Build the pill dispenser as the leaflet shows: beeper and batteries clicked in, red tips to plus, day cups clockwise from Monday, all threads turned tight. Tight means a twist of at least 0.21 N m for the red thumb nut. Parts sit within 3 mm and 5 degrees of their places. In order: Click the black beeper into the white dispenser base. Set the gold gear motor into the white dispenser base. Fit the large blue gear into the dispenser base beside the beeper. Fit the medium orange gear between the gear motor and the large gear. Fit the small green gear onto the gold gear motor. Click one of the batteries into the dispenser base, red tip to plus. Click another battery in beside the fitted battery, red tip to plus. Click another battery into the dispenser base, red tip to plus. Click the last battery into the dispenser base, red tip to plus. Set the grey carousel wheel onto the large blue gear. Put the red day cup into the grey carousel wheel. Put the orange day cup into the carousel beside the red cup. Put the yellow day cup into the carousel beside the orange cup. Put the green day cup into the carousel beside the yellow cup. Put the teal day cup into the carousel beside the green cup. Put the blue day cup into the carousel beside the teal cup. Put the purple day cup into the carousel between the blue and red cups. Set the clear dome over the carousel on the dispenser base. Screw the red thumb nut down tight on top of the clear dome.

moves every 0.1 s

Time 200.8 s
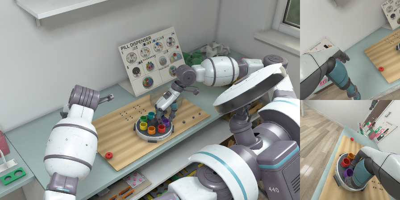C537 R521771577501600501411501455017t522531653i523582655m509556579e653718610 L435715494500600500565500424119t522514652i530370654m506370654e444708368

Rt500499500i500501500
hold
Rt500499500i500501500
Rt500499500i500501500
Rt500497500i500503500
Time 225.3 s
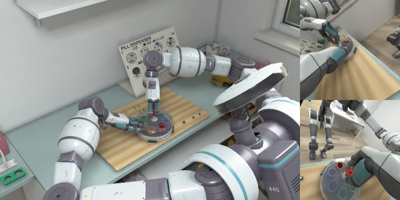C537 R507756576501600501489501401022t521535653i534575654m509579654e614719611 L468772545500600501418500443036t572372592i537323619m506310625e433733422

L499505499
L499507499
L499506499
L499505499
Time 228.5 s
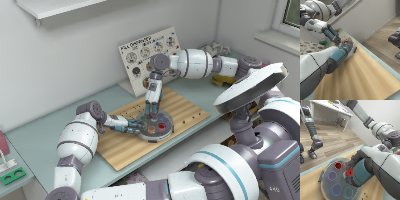C537 R507759576502600501452502412022t521535653i534575655m509579654e622721611 L467774544503600504418505443036t572372592i537323619m506309624e433735420

R501501501500551501500 Lm500516516
R501500500500547501500 Lm500517516
R500501501500544501500
R501501500500542502500e525485498 Lm501517517
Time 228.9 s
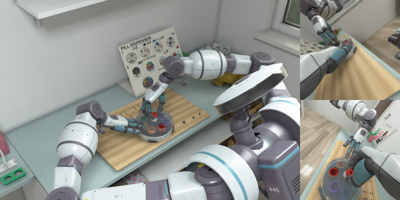C537 R507760576502600501409502459021t521536653i534575655m509580655e637715612 L467774544503600504418505443036t572372592i537323619m506309624e433735420

R501501500500540502500 Lm501517517
R501501500500539501500t503510498i498490497e508495499 Lm501518517
R501501501500540501500
R500501501500541500500
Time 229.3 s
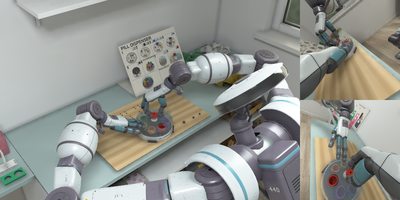C537 R507760576501600500401501513021t521536653i534576655m509581655e641713612 L467774545504600504418505443036t572372592i537323619m507310625e433735420

R500501500501543500500 Lm500518517
R500501500501545500500e471493501
R500501500501548500500 Lm500518517
R500501500500552499500e449493499 Lm500519518
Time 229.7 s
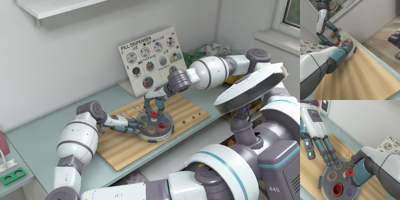C537 R507760576500600500427500569021t522536653i534576655m509580655e631711612 L467774544504600504418505443036t572372592i537323619m506310625e433735420

R500501500501555499500
R500501500501556499500e436497493 L498507498
R500501499501555498500e436484489
R500502498501554498500e441462486
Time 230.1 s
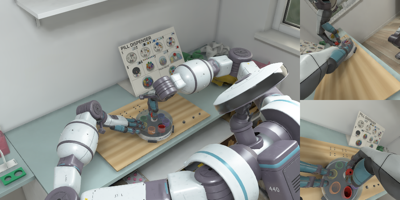C537 R507759576500600500495500600021t522536653i534576655m509580655e609709610 L467774545503600504418505443036t572372592i537323619m506310625e433735420

R500501498501552498500t501506499i499493498m500497500e447446482 Lm500519518
R500501499501545498500t500502500i500498500m500499500e459444481 Le499497506
R500501499500534498500t500499500i499500500m500501500e470451482 Le499495506
R500501499500519498500i499501500e482467487 L499507499
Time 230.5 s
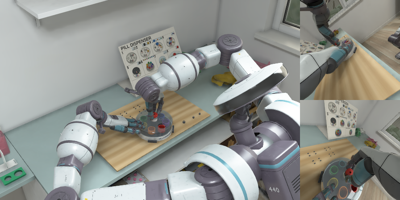C537 R507759576500600501549499587024t522535653i534578656m509581655e593689603 L467774544504600504418505443035t572372592i537323619m506310625e433735420

R500502499500504499500t500499500e494479493 Lm500519518
R500502500500488499500t500499500i500500499m500501500e506487499
R500501500499474499500t500496500i500502499m500503500
R500501499499459500500t500492500i500508499m500507500e534493509
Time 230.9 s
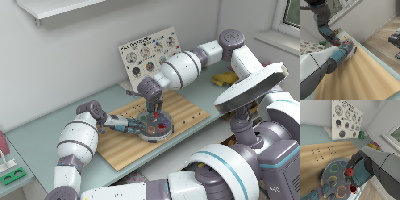C537 R507759576501600501529499596029t522532653i534581655m509584655e594682602 L468774544504600504418505443035t572372592i537323619m506311626e433734420

R500501500500448500500t499493500i499510499m500505500
R501500500500442500500t499497500m500502500e559499514
R501499501500442501500t500501500i500502500e565504513 L499507499
R501500501499443501500t500502500i500498500 Lm501518516
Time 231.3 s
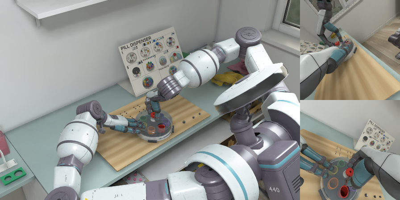C537 R507760576502600502454499589039t522528653i533589655m509587655e614681607 L468773544504600504418506443035t572372592i537323619m506312627e433734419

R501501501499444501500e566513509
R500500501499448501500 Lm501517515
R500500501499453501500e544510502 Lm501516515
R500501501499458501500 Lm501515514
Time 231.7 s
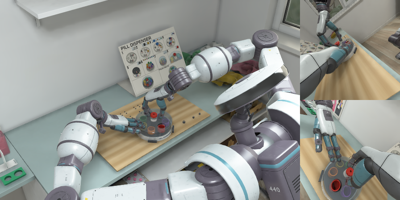C537 R508760576502600502408501539037t522529653i533587654m509587655e634686609 L468773544504600504418505443035t572372592i537323619m506312627e433734419

R499501502498461501500 L498508499
R499500501498464501500e518509501 Lm501515514
R499500502498466501500
R499500502499466501500
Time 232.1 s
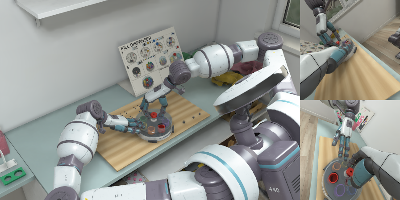C537 R508760576501600501400502491037t522529653i533587654m509587655e641689610 L468773544503600504418505443035t572372592i537323619m506312627e433735420

R498500501499466501500e497526504 Lm501514514
R499500501499466500500 Lm501514513
R499501501499464500500
R499501501499461500500
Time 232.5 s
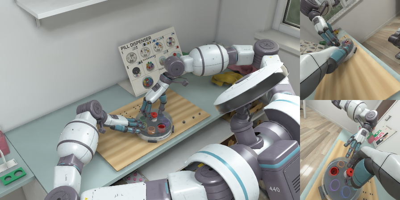C537 R507760576500600501417501445037t522529653i533587654m509587655e639699611 L468773544503600504418505443035t572372592i537323619m507312627e433734420

R498501501499458500500t500501500m500498500 Lm500513513
R498501501500452499500t500505500i500496500m500495500
R498501501500447499500m500494500e448514499 Lm500513513
R498501500500451499500t500505500i500495500m500494500
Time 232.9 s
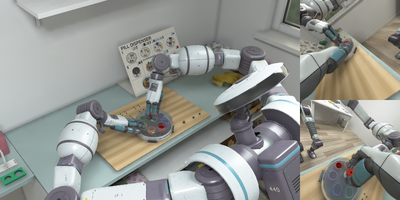C537 R507760577499600501469501405029t522533653i533583654m509582655e624708612 L467773544503600504418505443035t572372592i537323619m506311626e433734419

R498500500500460499500t500505500i500495500m500494499 Lm500513513
R499501500500476499500t499500500i500495500m500500499 L499507499m500513513
R499501501500489498500i500495500e486498498
Ri500495500
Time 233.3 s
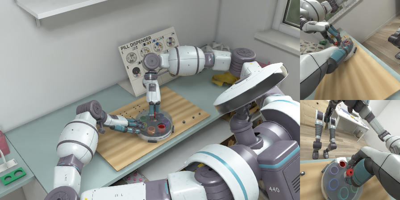C537 R507759577500600501498501400026t522533654i534578655m509581654e613709611 L467773544503600504418505443035t572372592i537323619m506311626e433734420

R499500500t500505499i500499500m500497500 Lm500513513
Rt501509498i500499499m500496499
Rt501507498
Rt501508498 Lm500513512
R499501500i499497499m500497499
Rt501508498m500496499
Rt501509498
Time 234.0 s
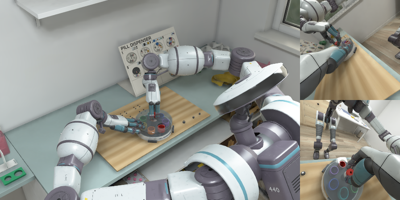C537 R507760576501600501498501400023t522535653i533578654m509580654e612709611 L467773544503600504418505443035t572372592i537323619m506311626e433734420

Lm500513513
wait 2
R499501501500513500500t501510498
R499501500500526500500t501511498i500496499m500495499e526496503
R500501500500541501500
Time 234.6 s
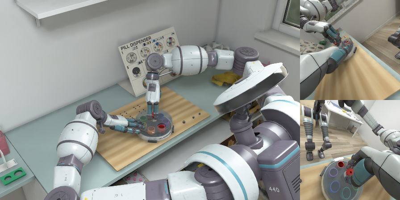C537 R507760577501600501475501403023t522535653i534578654m509580655e617708611 L467773544503600504418505443035t572372592i537323619m506311626e433734420

R500501501500550501500m500495498e551489503
R500501501500551501500i499496499 L499508499
R500501501500547501500e542481499
R499501501500543501500
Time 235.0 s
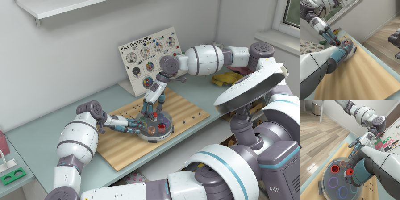C537 R507760576502600501420502440023t522536653i534578654m509580654e634703612 L467774544503600504418505443035t572372592i537323619m506310626e433734419

R500501500500539501500e524475496 Lm501513513
R500501501500536501500 Le500499507
R500500501500535501500e511478496
R500501501500535501500e506489498
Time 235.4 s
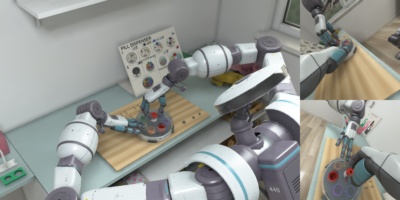C537 R507760576501600500401501487023t522537653i534579655m509581654e641694611 L467774544504600504418505443035t572372592i537323619m506310626e433735420

R499500501501535501500
R500501501501535501500 L499507500
R500501501501538500500
R499501501501541499500e477492501
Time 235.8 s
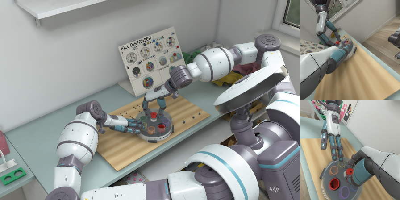C537 R507760576500600500407500537023t523537653i534579655m509581655e639692610 L467774544503600504418505443035t572372592i537323619m506310625e433735420

R499501501501543499500
R499501501501547499500e456487498
R499501501500552500500 Lm500513514
R500501501501556499500e439488493
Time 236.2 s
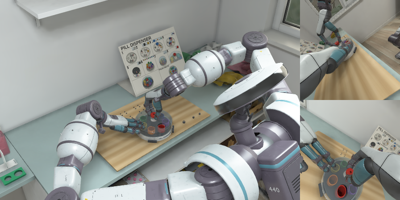C537 R507760576500600500450500587023t524537653i534579655m509580654e623688610 L467774544503600504418505443036t572372592i537323619m507310625e433735420

R500501501501557499500e435491489
R499501500501558498500e434477482
R499502500501557498500t499507498e438457473
R500501500501549498500t500503499i500498499m500498499e450459473
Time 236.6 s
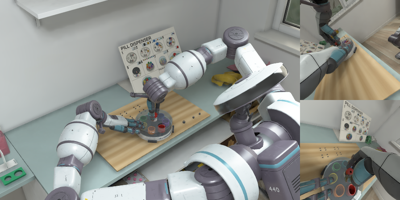C537 R507759577500600501527499596023t524536653i534579655m509580654e598679603 L467774544504600504418505443036t572372592i537323619m507310625e433735420

R500501500501538498500t500499500i500501500m500501500e464468477 Lm500514513
R500502500500521499500e480482486 Lm500514513
R500501500500507499500t500499500i500501500m500501500 L500507500m500514513
R500501500500490499500i500501500m500501500
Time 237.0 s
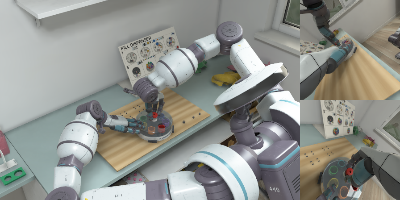C537 R507760576501600501550498587027t524534653i535581655m509581654e589670597 L467774544503600504418505443035t572372592i537323619m506310625e433735420

R499500500500476500500t500498500i500503500m500503500e516495504
R500501501499461500500t499494500i499506500m500506500
R500500501499450500500t498494500i499506500m500504500
R501500501499444501500t498497500i499503500 Lm500514514
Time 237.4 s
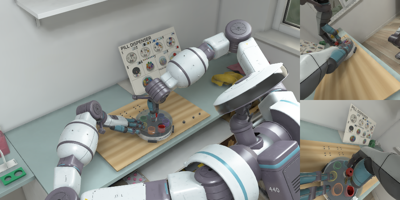C537 R507760576502600501496499600037t523529653i534587655m509586654e599670600 L467774544503600504418505443035t572372592i537323619m506310625e433735420

R500499500500442501500
R501500500500442501500i500499500e567514516
R500500501499443501500e564514511
R500500501499448502500
